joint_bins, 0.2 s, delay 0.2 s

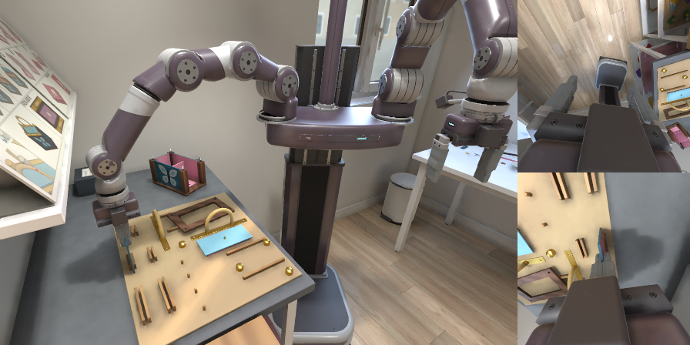R joints 53 64 18 57 0 40 -84, 365 -596 96, 0 0 -100, 51 -86 0, 3. L joints -4 11 23 101 0 45 4, 427 163 325, 0 0 -100, 0 -100 0, 94. Torso joints 825. Base. Camera 923 -259 578, -89 2 -45, 1 100 1

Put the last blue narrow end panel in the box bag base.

128 111 129 139 128 133 128 0 128 128 128 128 128 128 128 255 128 128 128 128
